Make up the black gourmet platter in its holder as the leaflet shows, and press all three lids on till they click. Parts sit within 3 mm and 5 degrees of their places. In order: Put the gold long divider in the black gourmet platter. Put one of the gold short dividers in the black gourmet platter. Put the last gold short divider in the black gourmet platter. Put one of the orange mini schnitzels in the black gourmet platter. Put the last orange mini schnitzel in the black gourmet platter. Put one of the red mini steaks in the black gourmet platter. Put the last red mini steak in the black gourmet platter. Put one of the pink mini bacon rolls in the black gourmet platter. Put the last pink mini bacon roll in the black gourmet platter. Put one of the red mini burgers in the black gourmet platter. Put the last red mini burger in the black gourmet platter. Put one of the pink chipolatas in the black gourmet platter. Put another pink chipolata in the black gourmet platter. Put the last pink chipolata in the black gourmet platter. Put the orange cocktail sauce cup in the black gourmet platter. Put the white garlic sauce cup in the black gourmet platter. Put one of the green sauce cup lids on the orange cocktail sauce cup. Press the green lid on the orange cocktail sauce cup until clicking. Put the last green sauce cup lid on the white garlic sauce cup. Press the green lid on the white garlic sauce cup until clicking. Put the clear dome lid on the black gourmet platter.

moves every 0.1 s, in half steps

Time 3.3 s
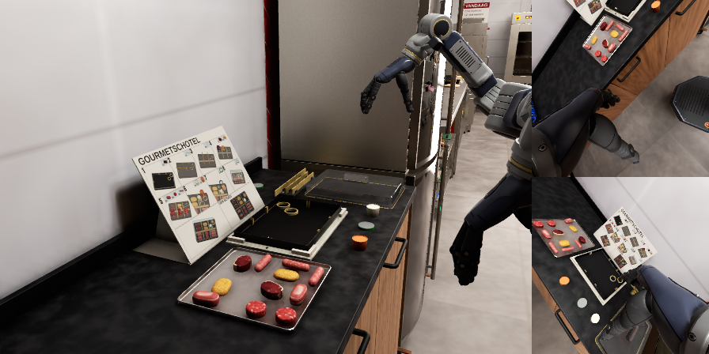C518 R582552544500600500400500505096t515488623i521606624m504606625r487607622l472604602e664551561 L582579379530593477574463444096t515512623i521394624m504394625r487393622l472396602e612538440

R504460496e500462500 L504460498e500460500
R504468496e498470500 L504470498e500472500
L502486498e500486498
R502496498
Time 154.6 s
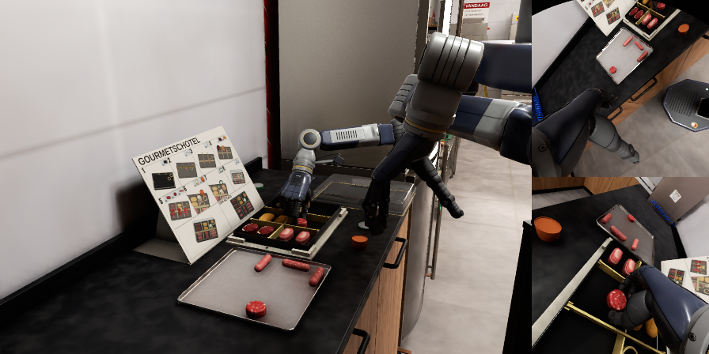C518 R521632540500600501455500411029t515517624i515577625m506544571r490541563l479540557e606576574 L556571404532593480579463452096t515512623i521394624m504394625r487393622l472396602e575537466

R502492498r500500502l500499502
R502480498m500500502r500500502
R502468496l500500501e497480508
R501460494500502500500r500499501
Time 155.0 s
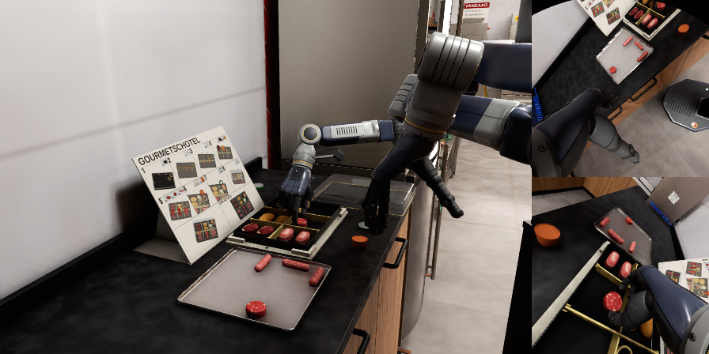C518 R521627540500600501455500411030t515516624i515578625m506543574r490541565l479539559e606574574 L556571404532593480579463452096t515512623i521394624m504394625r487393622l472396602e575537466

R496466480500506500500
R488480457500508500500
R480492431500512500500
R474498410500516500500e460500497
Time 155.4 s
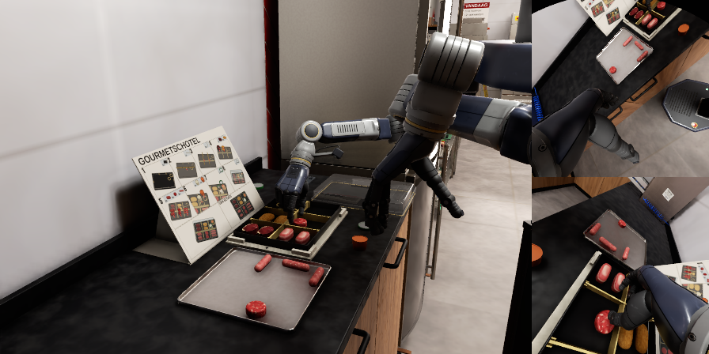C518 R517624528500600500448500415030t515516624i515578625m506543574r490540566l479539559e603573575 L556571404532593480579463452096t515512623i521394624m504394625r487393622l472396602e575537466

R471498400500518500500e448496497
R469498398500518500500e439498491
R469498396498518500500e431500486
R471498396498518502500
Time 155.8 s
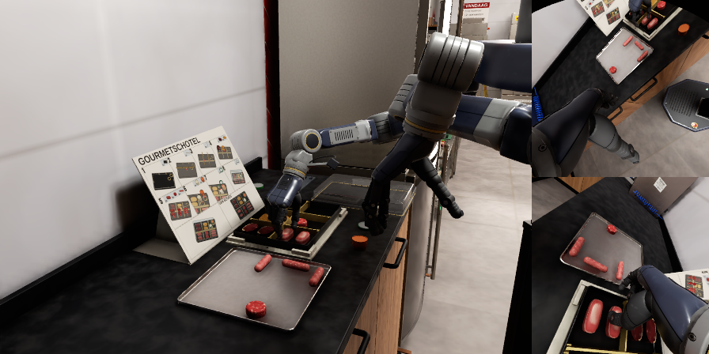C518 R511624509501600500438501421030t515516624i515578625m506543574r490540566l479539559e589572573 L556571404532593480579463452096t515512623i521394624m504394625r487393622l472396602e576537466

R471498398500518502500
R469498398500518500500
R469498396500518500500
R469498396500520502500e417508443
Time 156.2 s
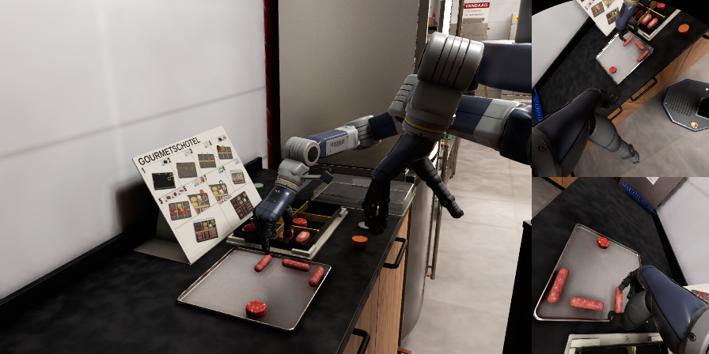C518 R502624483501600501427501432030t515516624i515578625m506543574r490540566l479539559e570574565 L556571404532593480579463452096t515512623i521394624m504394625r487393622l472396602e576537466

R471498398500520502500e420508435
R471498398498518500500e423510426
R469498398498518500500e429508420
R469498400500518502500e434504413
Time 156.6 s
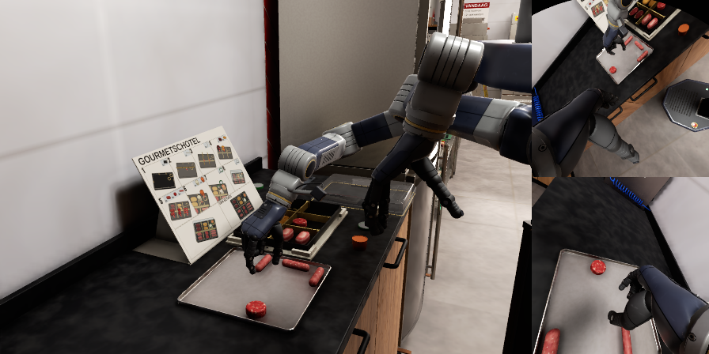C518 R495623461501600500418501443030t515516624i515578625m506543574r490540566l479539559e553575549 L556571404532593480579463452096t515512623i521394624m504394625r487393622l472396602e576537466

R474498408500516502500e445500416
R479498422500514502500e457498425
R483498441500512502500e471498442
R491500461500508500500e480498460
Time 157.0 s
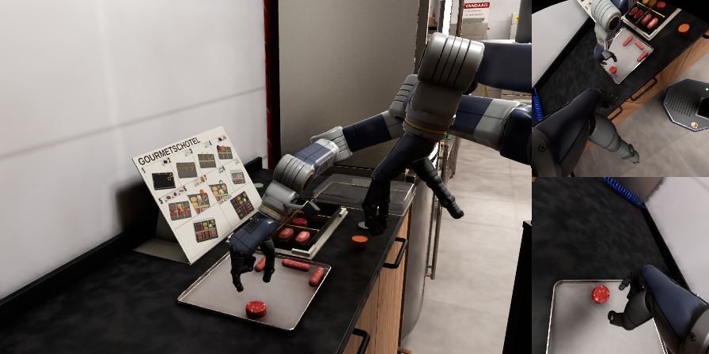C518 R490624445501600500413501451030t515516624i515578625m506543574r490540566l479539559e543575533 L556571403532593481579463452096t515512623i521394624m504394625r487393622l472396602e576537466

R496498478
hold
hold
hold
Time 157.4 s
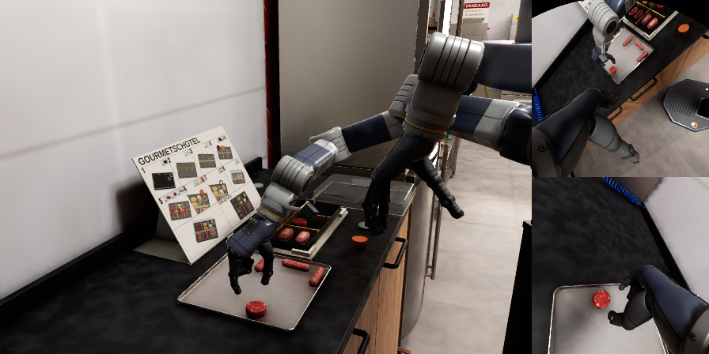C518 R489623444501600500412501452030t515516624i515578625m506543574r490540566l479539559e541575530 L556571404532593480579463452096t515512623i521394624m504394625r487393622l472396602e576537466

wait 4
R502500500
hold
hold
hold
R507512493500502502500
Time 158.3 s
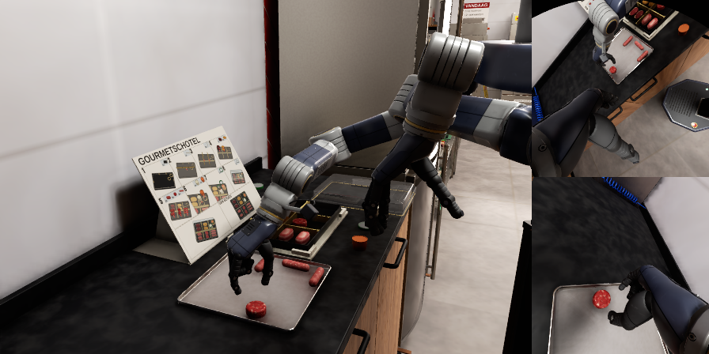C518 R489624444501600500412501452030t515516624i515578625m506543574r490540566l479539559e542575530 L556571404532593481579463452096t515512623i521394624m504394625r487393622l472396602e576537466

R511526485
R512530481
R513530483
R511524491
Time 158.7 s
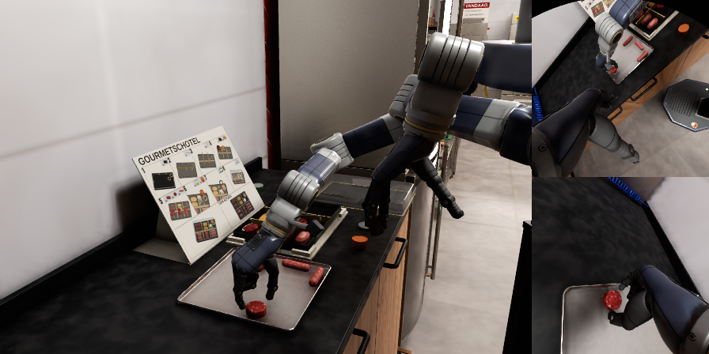C518 R491630440500600500412500453030t515516624i515578625m506543574r490540566l479539559e542578527 L556571404532593481579463452096t515512623i521394624m504394625r487393622l472396602e576537466

R508516497
R506516501
R504516502
R502510500
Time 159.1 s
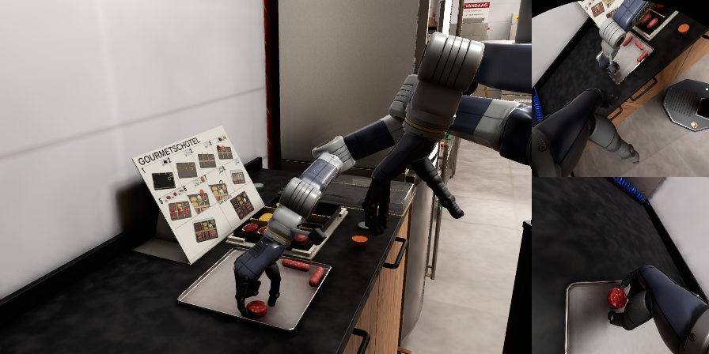C518 R492634440500600500412500453030t515516624i515578625m506543574r490540566l479539559e544581527 L556571404532593481579463452096t515512623i521394624m504394625r487393622l472396602e576537466

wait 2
Rt500504500i500496500
Rt500505500i500495500
Ri500495500
Rt500504500i500495500
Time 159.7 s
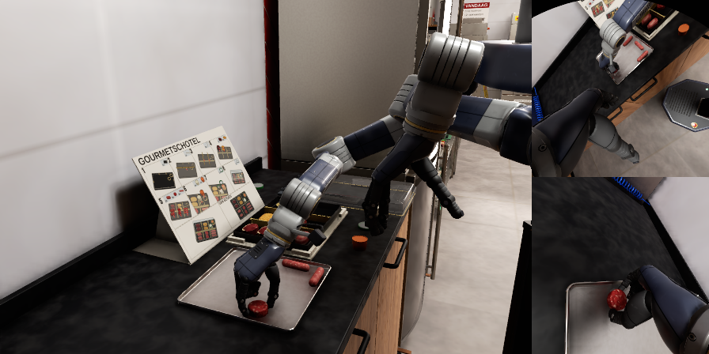C518 R492634440500600500412500453023t515521624i515574626m506543574r490540566l479539559e544581527 L556571404532593481579463452096t515512623i521394624m504394625r487393622l472396602e576537466

Rt500504500i500495500
Rt500501500i500497500
R502498500t500502499i501496499m500500498r500501498l500500499
R502490500t500504499i501494499m500500497l500500498e496490500
R502480500i500495499m500500497r500500497l500500497e492484503
R502466500m500500498r500500498
